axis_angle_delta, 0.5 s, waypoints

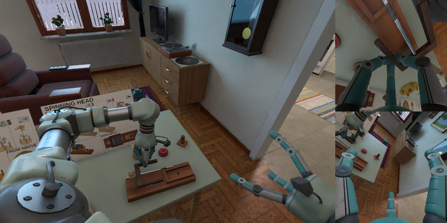R 433 13 1097, 50 82 -27, 86 -48 15, 142, tips 0 -82 147, 71 41 147, -71 41 147. L 362 387 868, -28 -9 -96, -61 -75 25, 8, tips 0 18 146, 3 -6 145, -8 -6 144. Base. Head 38 37. Camera 94 55 1450, 63 49 -60, 61 -79 0

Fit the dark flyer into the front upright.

right position: 0.0 0.0 0.0; rotation: 0.75 -0.65 -0.08 0.1
left position: 0.0 0.0 0.0; rotation: -0.37 -0.66 -0.66 0.1; gripper: 3.4; thumb: 0.0 1.1 0.0; index: 2.1 -0.8 0.0; middle: -1.1 -0.6 0.2
base: 0.0 0.0 0.0
